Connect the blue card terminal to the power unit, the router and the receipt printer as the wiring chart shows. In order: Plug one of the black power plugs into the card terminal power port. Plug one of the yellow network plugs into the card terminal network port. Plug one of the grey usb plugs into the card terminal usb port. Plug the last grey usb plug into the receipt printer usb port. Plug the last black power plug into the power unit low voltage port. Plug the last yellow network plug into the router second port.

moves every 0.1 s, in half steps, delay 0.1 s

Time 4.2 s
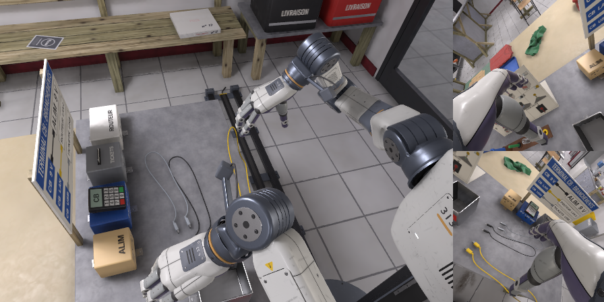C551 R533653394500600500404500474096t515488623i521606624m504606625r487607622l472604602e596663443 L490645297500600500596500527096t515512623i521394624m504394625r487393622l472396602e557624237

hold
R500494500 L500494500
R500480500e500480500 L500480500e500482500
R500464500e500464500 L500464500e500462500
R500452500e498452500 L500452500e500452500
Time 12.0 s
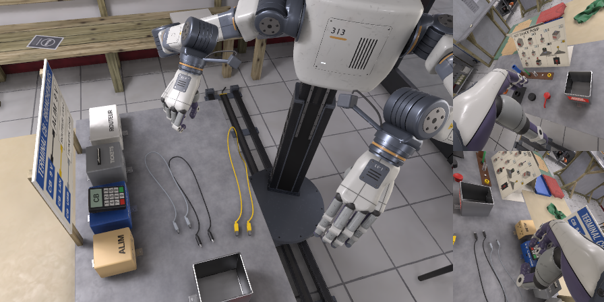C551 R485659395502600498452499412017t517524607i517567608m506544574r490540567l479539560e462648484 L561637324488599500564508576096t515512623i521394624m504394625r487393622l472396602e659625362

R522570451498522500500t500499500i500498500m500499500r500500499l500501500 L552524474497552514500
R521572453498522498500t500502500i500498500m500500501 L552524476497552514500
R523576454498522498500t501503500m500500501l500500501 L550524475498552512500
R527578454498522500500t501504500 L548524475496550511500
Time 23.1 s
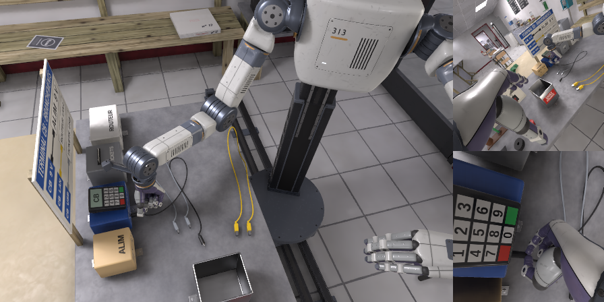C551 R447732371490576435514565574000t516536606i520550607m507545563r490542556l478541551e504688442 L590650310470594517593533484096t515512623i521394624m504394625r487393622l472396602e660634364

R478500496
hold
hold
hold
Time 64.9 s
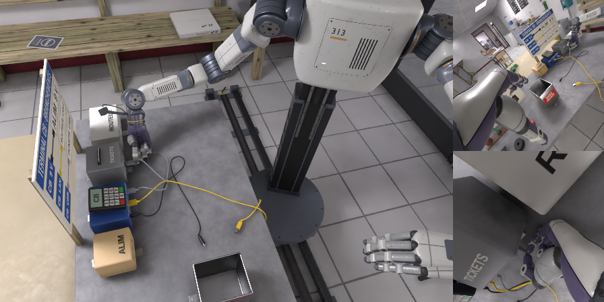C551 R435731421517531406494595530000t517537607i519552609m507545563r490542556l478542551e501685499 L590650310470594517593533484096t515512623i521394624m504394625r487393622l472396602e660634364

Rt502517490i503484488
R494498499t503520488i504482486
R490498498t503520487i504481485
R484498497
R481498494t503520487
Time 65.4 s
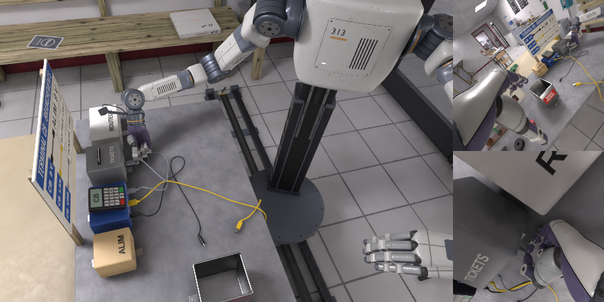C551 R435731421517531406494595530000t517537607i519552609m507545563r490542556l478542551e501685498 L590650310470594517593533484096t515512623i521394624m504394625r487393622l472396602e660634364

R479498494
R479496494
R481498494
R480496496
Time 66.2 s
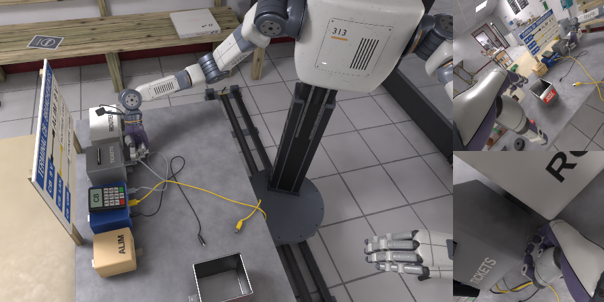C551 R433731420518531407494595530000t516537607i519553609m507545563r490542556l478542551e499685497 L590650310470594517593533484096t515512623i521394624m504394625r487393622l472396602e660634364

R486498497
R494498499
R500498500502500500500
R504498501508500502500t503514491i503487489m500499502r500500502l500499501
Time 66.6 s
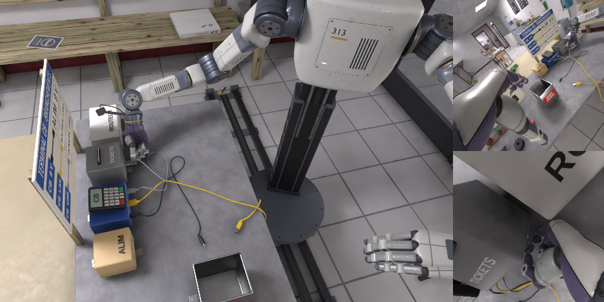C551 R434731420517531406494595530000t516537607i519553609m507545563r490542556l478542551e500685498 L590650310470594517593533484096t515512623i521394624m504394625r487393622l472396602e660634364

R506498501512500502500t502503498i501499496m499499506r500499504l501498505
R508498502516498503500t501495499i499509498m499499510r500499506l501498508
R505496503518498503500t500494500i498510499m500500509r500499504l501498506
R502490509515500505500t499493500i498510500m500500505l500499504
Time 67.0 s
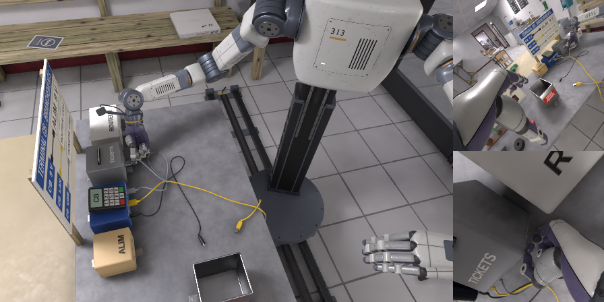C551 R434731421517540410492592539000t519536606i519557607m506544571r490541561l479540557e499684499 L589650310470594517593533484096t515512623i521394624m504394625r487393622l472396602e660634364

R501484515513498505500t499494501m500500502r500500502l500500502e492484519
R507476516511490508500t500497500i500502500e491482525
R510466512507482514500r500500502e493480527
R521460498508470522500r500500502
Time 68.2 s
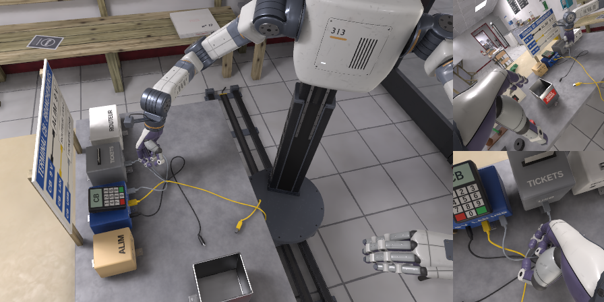C551 R459717402536577447421556527010t518529606i518564607m506544574r490540566l479539559e485673498 L589650310470594517593533484096t515512623i521394624m504394625r487393622l472396602e660634364

R583512400513448535500
R585518401513448535500
R582524404513450535500
R579530408513448535500
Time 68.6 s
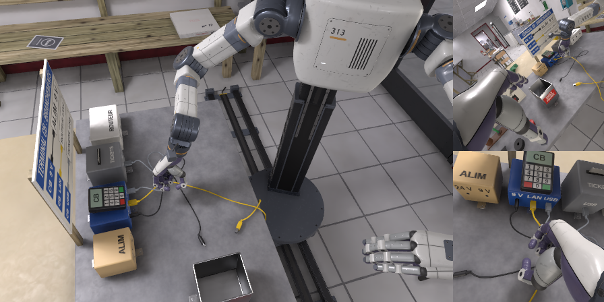C551 R479721380528592472404527494010t518529606i518564607m506544574r490540566l479539559e480676478 L589650310470594517593533484096t515512623i521394624m504394625r487393622l472396602e660634364

R576536415513448535500
R570540424513450535500
R562542435512454533500
R544536452507466524500
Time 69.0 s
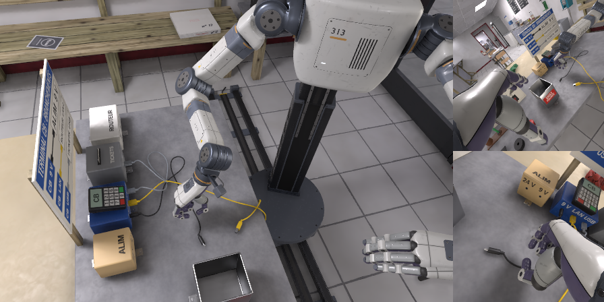C551 R491728365513598487407508464010t518529606i518564607m506544574r490540566l479539559e486681459 L589650310470594517593533484096t515512623i521394624m504394625r487393622l472396602e660634364

R529528469505478515500
R515516487503488507500
hold
R500500500
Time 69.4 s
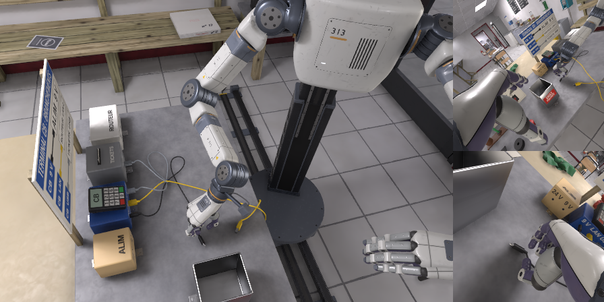C551 R496733360504600493413500451010t518529606i518564607m506544574r490540566l479539559e488682455 L589650310470594517593533484096t515512623i521394624m504394625r487393622l472396602e660634364

hold
R498500500
R492506500
R485514501
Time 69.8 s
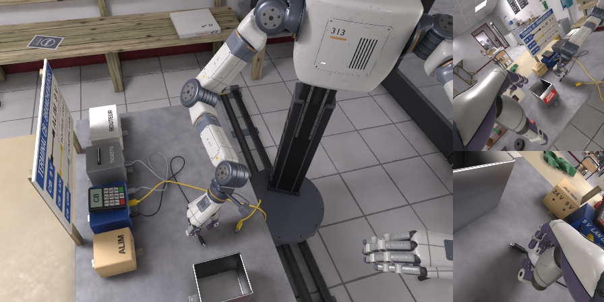C551 R495734360505600492413500451010t518529606i518564607m506544574r490540566l479539559e488682455 L589650310470594517593533484096t515512623i521394624m504394625r487393622l472396602e660634364

R482524500500500502500
R482528498
R488528500
R496522499
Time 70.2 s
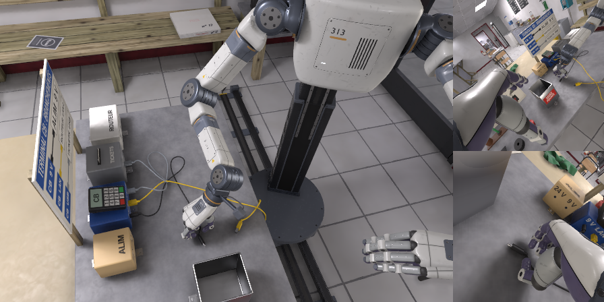C551 R492739360504600492413500451010t518529606i518564607m506544574r490540566l479539559e489683456 L589650310470594517593533484096t515512623i521394624m504394625r487393622l472396602e660634364

R500514500
R500508500e496498497
hold
hold
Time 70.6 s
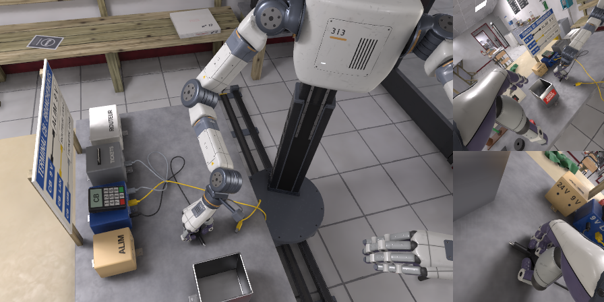C551 R492741360504600492413500451010t518529606i518564607m506544574r490540566l479539559e488683455 L589650310470594517593533484096t515512623i521394624m504394625r487393622l472396602e660634364

hold
Rt500505500i500495500
hold
hold
Rt500502500i501495500
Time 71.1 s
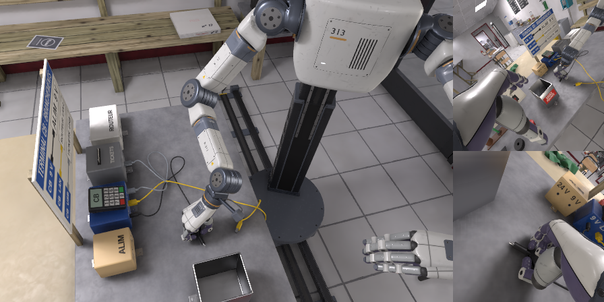C551 R492741360504600492413500451004t518533606i518561608m506544574r490540566l479539559e488683455 L589650310470594517593533484096t515512623i521394624m504394625r487393622l472396602e660634364

Ri501495500
Rt500497500i501495500
Rt500496500i500495500
Ri500495500
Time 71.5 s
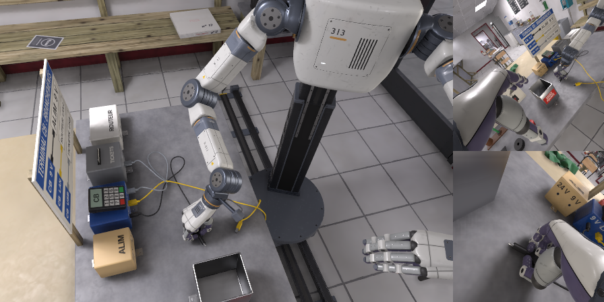C551 R492741360504600492413500451002t518533606i519555608m506544574r490540566l479539559e488683455 L589650310470594517593533484096t515512623i521394624m504394625r487393622l472396602e660634364

Ri500495499
Ri501495499
Ri501495499
Rt500508497i501494496m500500499r500500499l500500499
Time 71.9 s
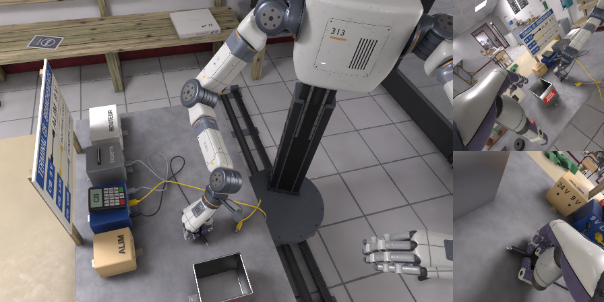C551 R492741360504600492413500451002t518530607i519550608m506543574r490540566l479539559e488683455 L589650310470594517593533484096t515512623i521394624m504394625r487393622l472396602e660634364

Rt501516493i502489491m500500497r500500497l500500497
Rt503522489i504484487l501500497
R500498500t503520489m500500497r500500497
R500496500m500500497r500500497l501501498
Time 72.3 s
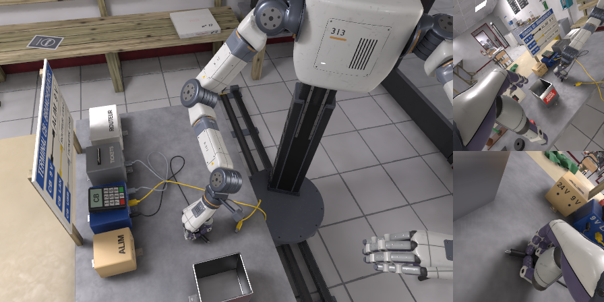C551 R492741360504600492413500451000t517534606i520549607m506544571r490540563l479539557e488683455 L589650310470594517593533484096t515512623i521394624m504394625r487393622l472396602e660634364

R500490500t504520488i504483487m500500497l501501498
R500482500m500500497r500500497l500500498
R500472500m500500497r500501497l500500498
R500462500
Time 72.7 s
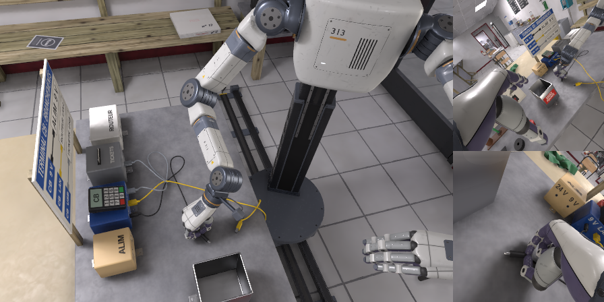C551 R492738360504600492413500451000t516535606i520549607m506544568r490540560l479540554e488682456 L589650310470594517593533484096t515512623i521394624m504394625r487393622l472396602e660634364

R500462500m500500497r500501497l500501498
R500468500
R500480500
Rm500501498r500501499l500501499
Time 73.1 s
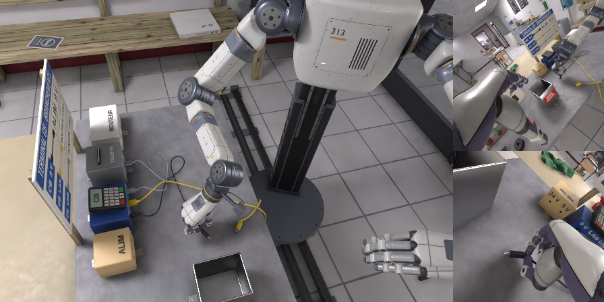C551 R492731360504600492413499451000t516535607i520549607m506544565r490541557l478541552e486681455 L589650310470594517593533484096t515512623i521394624m504394625r487393622l472396602e660634364

hold
R500500500
Rr500501499
R498496500500506498500
R494492499499514496500
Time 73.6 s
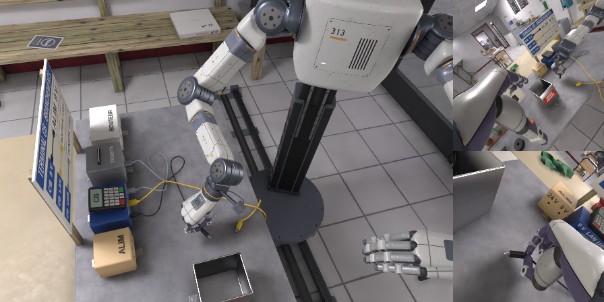C551 R492731360504600492413500451000t516535607i520549607m506545563r490542556l478542551e486681455 L589650310470594517593533484096t515512623i521394624m504394625r487393622l472396602e660634364

R490484498496526489500
R482474498493540484500
R476470499491550482500e511506486
R472470498492554478500
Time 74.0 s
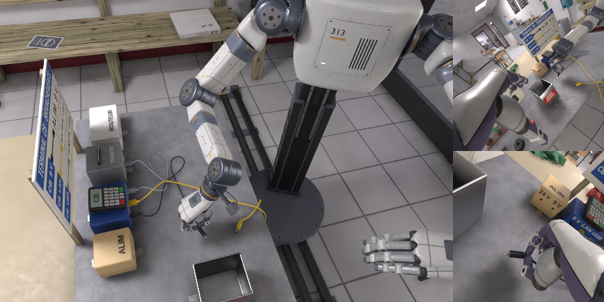C551 R489726359510599487404506472000t516535607i520549607m506545563r490543556l478542551e488682453 L589650310470594517593533484096t515512623i521394624m504394625r487393622l472396602e660634364

R468474498490558478500
R468478496490558478500
R468482496492558478500
R466486495492558478500
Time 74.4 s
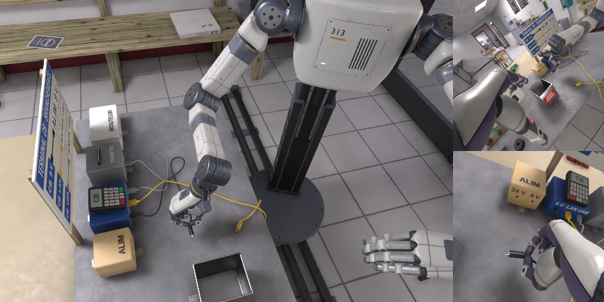C551 R483721358518595474403522512000t516535607i520549607m506545563r490543556l478542551e493684449 L589650310470594517593533484096t515512623i521394624m504394625r487393622l472396602e660634364

R466492497492558478500
R466496497490558478500e517502477
R466502497490556478500
R466506497492556478500
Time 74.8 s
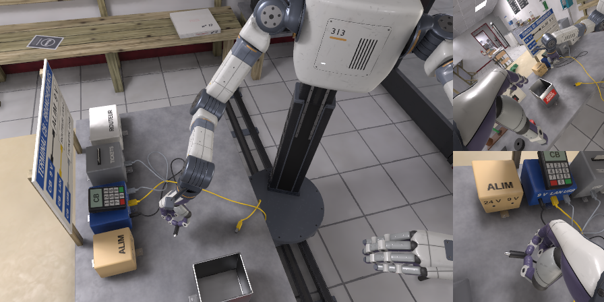C551 R475719357519589459422539548000t516535607i520549607m506545563r490543556l478542551e497685444 L589650310470594517593533484096t515512623i521394624m504394625r487393622l472396602e660634364

R468510496492556478500
R468514496492558478500
R470518496492558480500
R472522497490558480500
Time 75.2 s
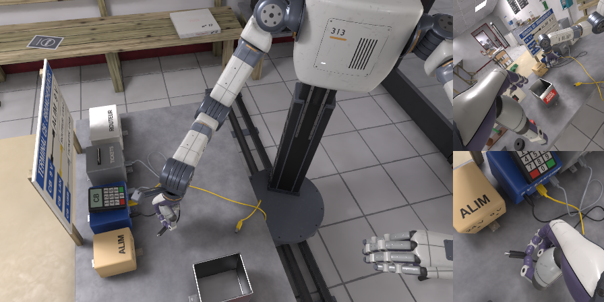C551 R468721356514583446455554572000t516535607i520549607m506545563r490543556l478542551e502685438 L589650310470594517593533484096t515512623i521394624m504394625r487393622l472396602e660634364

R474528495490558478500
R474532495492558478500e511496478
R476534495494550480500e506494481
R478532496493540484500
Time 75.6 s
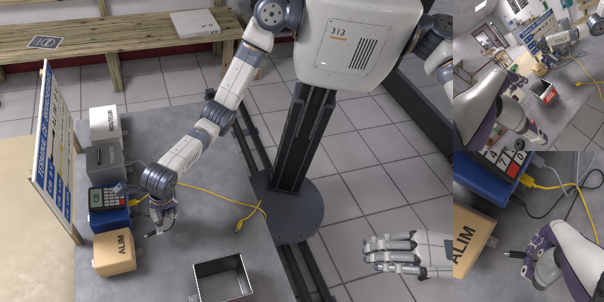C551 R462728354501578437501563578000t516535607i520549607m506545563r490543556l478542551e505685433 L589650310470594517593533484096t515512623i521394624m504394625r487393622l472396602e660634364

R482526497496528491500
R486516497497514495500
R490506498
hold
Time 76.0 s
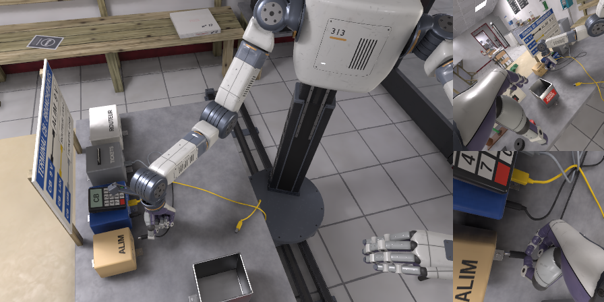C551 R459732354496576435515565575000t516535607i520549607m506545563r490543556l478542551e505684431 L589650310470594517593533484096t515512623i521394624m504394625r487393622l472396602e660634364

hold
hold
R496500497
R493502496
R489502496500502498500
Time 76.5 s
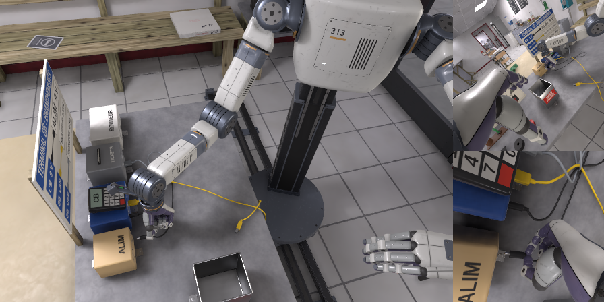C551 R458732353496576435514565575000t516535607i520549607m506545563r490543556l478542551e504683430 L589650310470594517593533484096t515512623i521394624m504394625r487393622l472396602e660634364

R491502496
R491500496
R490500498
R490498498
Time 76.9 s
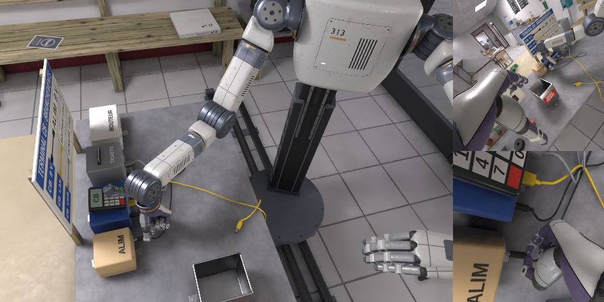C551 R456733353497576435516564575000t516535607i520549607m506545563r490543556l478542551e503682429 L589650310470594517593533484096t515512623i521394624m504394625r487393622l472396602e660634364

R488500498
R484498497
R482498497
R480498496
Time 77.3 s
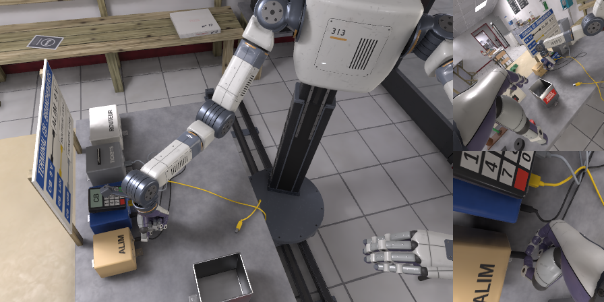C551 R454733352497576435516564575000t516535607i520549607m507545563r490543556l478542551e502680428 L590650310470594517593533484096t515512623i521394624m504394625r487393622l472396602e660634364

R478498496
R474496495
R474498497
R480500496
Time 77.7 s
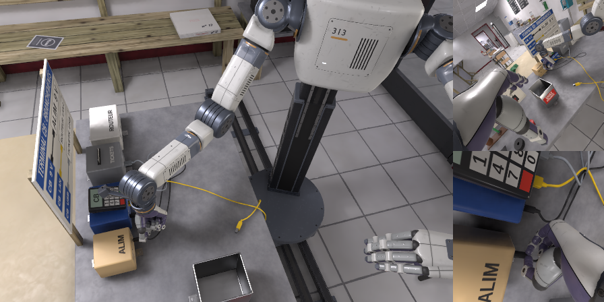C551 R452732352497576436516564575000t516535606i520549607m507545563r490543556l478542551e501679427 L590650310470594517593533484096t515512623i521394624m504394625r487393622l472396602e660634364

R478498496
hold
hold
hold
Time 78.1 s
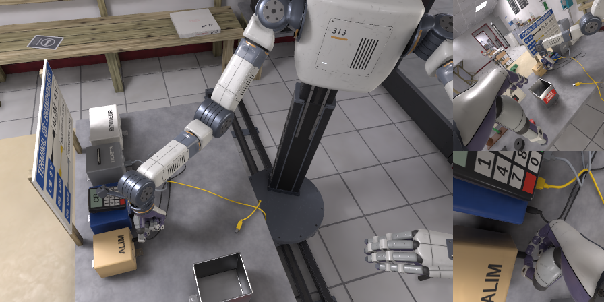C551 R452733352497576436515564575000t515536606i520549607m507545563r490543556l478542551e500679427 L590650310470594517593533484096t515512623i521394624m504394625r487393622l472396602e660634364

R482498497
R486498497
R494498499500500500500
R500498500
R502498500t504515492i503489491m500500502r500499502l501499501
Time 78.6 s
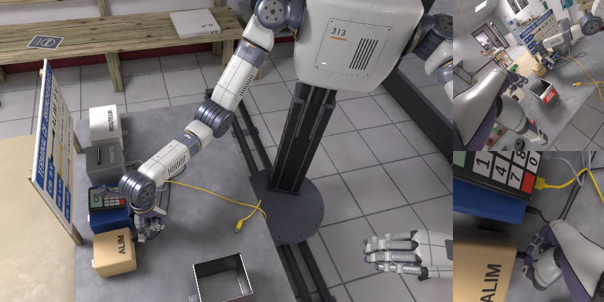C551 R453733352497576436515564575000t516535606i520549607m507545563r490543556l478542551e501680427 L589650310470594517593533484096t515512623i521394624m504394625r487393622l472396602e660634364

R504496499t502504497i500502498m500500504r500498506l501498505
Rt502497500i499512500m500498508l500499505
R504494499t502495501i498513501m500499509l500499504
R505488505i498512501r500500502
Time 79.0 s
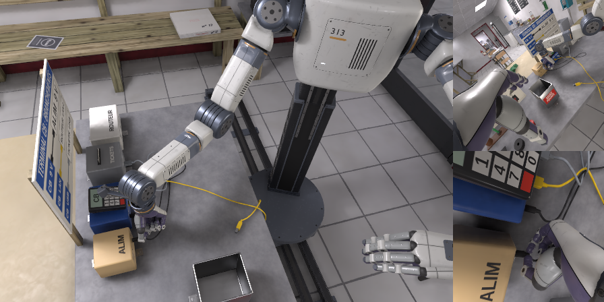C551 R453732351497576436515564575003t517533606i519559607m507543570r490541562l478540556e501680427 L589650310470594517593533484096t515512623i521394624m504394625r487393622l472396602e660634364

R504480511502498500500t500495500i499507501m500500502r500500502l500500502
R507470514505494503500m500500502l500500502
R513462515513486509500i500501500r500500502
R524458511521474516500r500500502
